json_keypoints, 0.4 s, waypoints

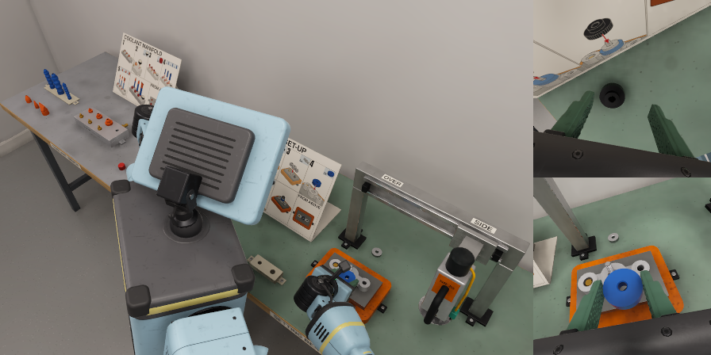R 425 -45 146, 72 37 -59, 46 -89 0, 47. L 242 415 79, 0 -1 -100, -18 -98 0, 70. Base. Camera 13 -618 1248, 21 67 -71, 94 -33 -3
{"right": {"points": [339.2, -89.1, 217.3, 409.9, -15.2, 146.3, 440.5, -74.3, 146.4]}, "left": {"points": [241.9, 416.1, 198.5, 234.3, 371.3, 78.7, 250.2, 459.5, 78.3]}, "base": [0.0, 0.0, 0.000]}

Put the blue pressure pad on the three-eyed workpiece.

{"right": {"points": [340.1, -89.8, 216.6, 413.1, -20.3, 145.6, 439.1, -70.6, 145.7]}, "left": {"points": [232.7, 431.6, 184.5, 225.0, 387.3, 64.6, 241.0, 475.4, 64.5]}, "base": [-0.1, 0.0, 0.000]}
